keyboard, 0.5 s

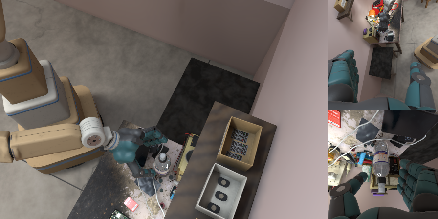R -39 1013 293, 67 74 -6, 9 0 100, 94, tips 0 -61 180, 43 58 183, 14 58 183, -14 58 183, -43 58 183. L -70 620 892, 14 73 -67, -88 40 26, 156, tips 0 97 180, 43 -93 183, 14 -93 183, -14 -93 183, -43 -93 183. Camera 1188, 1 90 43, 100 -1 0

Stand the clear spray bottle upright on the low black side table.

R> d30 f45 s6 L> d1
